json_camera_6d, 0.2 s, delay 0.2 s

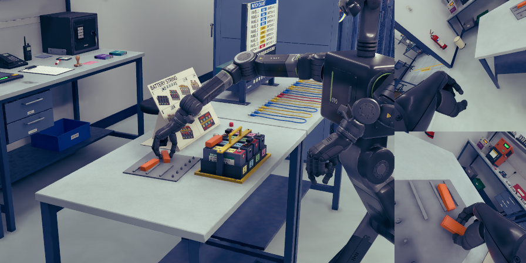R -126 93 2173, -1 95 31, -99 5 -16, 25, tips 15 27 124, 23 67 125, 7 66 125, -10 40 66, -21 39 59. L 334 131 1492, 0 95 32, 99 -5 15, 6, tips 16 -32 124, 16 -62 126, 6 -43 74, -10 -40 66, -22 -39 59. Base. Camera 792, 0 -95 -31
{"right": {"position": [-0.126, 0.093, 2.173], "rotation": [0.167, 0.309, -0.936, -0.986, 0.046, -0.161], "gripper": 0.025, "thumb": [0.015, 0.027, 0.124], "index": [0.023, 0.067, 0.125], "middle": [0.007, 0.066, 0.125], "ring": [-0.010, 0.040, 0.066], "little": [-0.021, 0.039, 0.059]}, "left": {"position": [0.334, 0.131, 1.492], "rotation": [-0.158, -0.313, 0.937, 0.987, -0.049, 0.150], "gripper": 0.006, "thumb": [0.016, -0.032, 0.124], "index": [0.016, -0.062, 0.126], "middle": [0.006, -0.043, 0.074], "ring": [-0.010, -0.040, 0.066], "little": [-0.022, -0.039, 0.059]}, "base": [0.000, 0.000, 0.000]}

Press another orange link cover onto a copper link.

{"right": {"position": [-0.126, 0.093, 2.173], "rotation": [0.167, 0.309, -0.936, -0.986, 0.046, -0.161], "gripper": 0.007, "thumb": [0.016, 0.040, 0.122], "index": [0.024, 0.062, 0.124], "middle": [0.006, 0.059, 0.124], "ring": [-0.010, 0.040, 0.064], "little": [-0.021, 0.039, 0.058]}, "left": {"position": [0.334, 0.131, 1.492], "rotation": [-0.158, -0.313, 0.937, 0.987, -0.048, 0.150], "gripper": 0.006, "thumb": [0.015, -0.032, 0.124], "index": [0.016, -0.062, 0.126], "middle": [0.006, -0.043, 0.074], "ring": [-0.010, -0.040, 0.066], "little": [-0.021, -0.039, 0.059]}, "base": [0.000, 0.000, 0.000]}
